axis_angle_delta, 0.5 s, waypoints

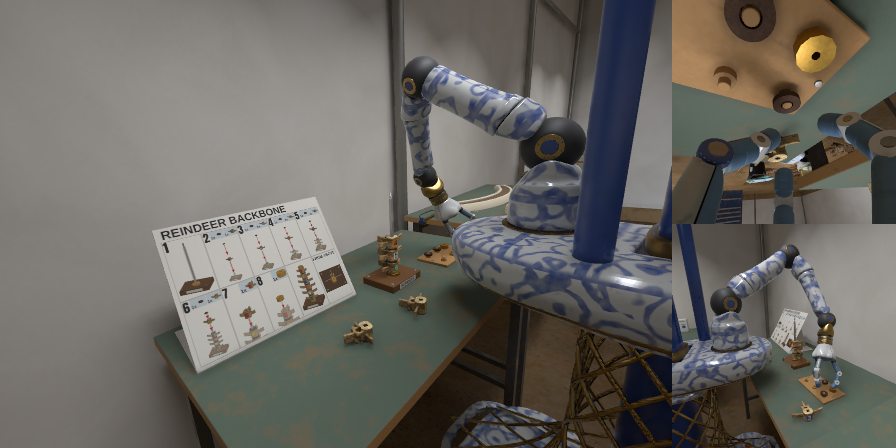R 361 -197 827, -32 -40 -86, 17 -92 36, 43, tips 0 -12 147, 36 21 147, -31 18 147. Base. Camera -177 741 1168, 78 -57 -26, -61 -79 -8

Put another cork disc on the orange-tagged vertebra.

position: -0.3 0.2 -3.4; thumb: 0.0 0.0 0.0; index: 0.1 0.0 0.0; middle: 0.0 0.0 0.0
base: 0.0 0.0 0.0
